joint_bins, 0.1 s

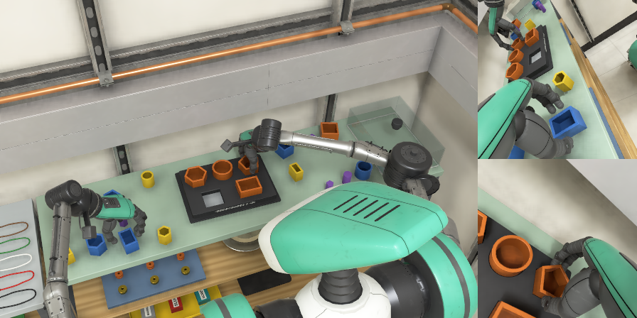R joints 105 27 -84 87 -124 79 -114, 657 -50 863, -1 0 -100, 100 -7 -1, 44, tips 15 16 124, 25 75 125, 6 76 125, -10 43 56, -22 42 51. L joints 86 69 -59 87 116 -86 -65, 533 323 867, 0 0 -100, -13 99 0, 45, tips 15 -16 124, 24 -75 125, 6 -76 125, -10 -40 66, -21 -39 59. Torso joints 131. Base. Camera -303 346 1975, 64 -24 -73, -36 -93 0

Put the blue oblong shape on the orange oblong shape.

128 128 128 128 128 128 128 79 128 128 128 128 128 128 128 128 128 128 128 128 128 128 128 127 128 128 128 128 129 127 99 128 127 128 128 129 128 128 129 128 128 128 128 128 128 128 128 128 128 128
